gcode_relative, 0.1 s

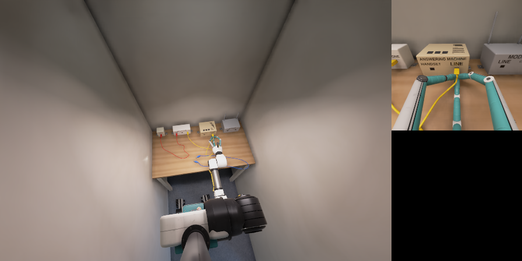R 632 -256 40, 93 -1 -38, -19 -86 -46, 4, tips 0 -8 197, 8 6 198, -6 4 198. Base. Camera 37 -15 1226, 50 -7 -86, -14 -99 0

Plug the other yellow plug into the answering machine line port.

G91 G1 X3.3 Y0.5 Z0.0 A0.0 B0.0 C0.0 S0.0
